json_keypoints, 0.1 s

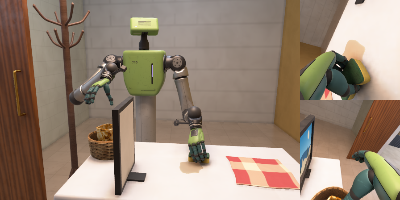R 576 -113 1076, 34 16 -93, 88 -42 25, 96, tips 15 -21 118, 21 115 119, 4 115 120, -12 116 116, -28 112 97. L 558 347 817, 7 30 -95, -97 24 1, 38, tips 16 -15 125, 21 -68 126, 4 -68 126, -13 -65 122, -28 -64 110. Camera 1623 281 1305, -97 -15 -19, -15 99 -1
{"right": {"points": [535.9, -132.8, 1187.2, 525.7, -88.8, 1061.8, 627.3, -137.1, 1090.3], "thumb": [14.7, -20.7, 117.8], "index": [20.7, 114.8, 118.6], "middle": [3.9, 115.3, 120.2], "ring": [-12.2, 115.8, 116.4], "little": [-28.0, 111.8, 96.9]}, "left": {"points": [550.2, 310.8, 931.5, 530.0, 354.0, 817.6, 586.2, 340.0, 817.1], "thumb": [16.3, -15.2, 125.2], "index": [20.9, -68.0, 125.7], "middle": [3.5, -68.3, 126.1], "ring": [-12.8, -65.0, 122.1], "little": [-27.7, -63.6, 109.6]}}

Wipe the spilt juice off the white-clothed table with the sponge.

{"right": {"points": [536.1, -132.7, 1186.8, 525.8, -88.8, 1061.4, 627.4, -137.1, 1089.8], "thumb": [14.6, -20.9, 117.7], "index": [20.7, 114.7, 118.7], "middle": [4.2, 114.7, 120.5], "ring": [-12.6, 115.3, 116.8], "little": [-28.4, 112.7, 95.5]}, "left": {"points": [568.8, 307.3, 930.1, 555.5, 348.6, 816.2, 596.9, 338.3, 815.6], "thumb": [15.3, -23.7, 124.2], "index": [21.0, -66.4, 125.6], "middle": [3.8, -65.2, 124.7], "ring": [-12.4, -61.7, 121.2], "little": [-27.6, -63.9, 109.6]}}
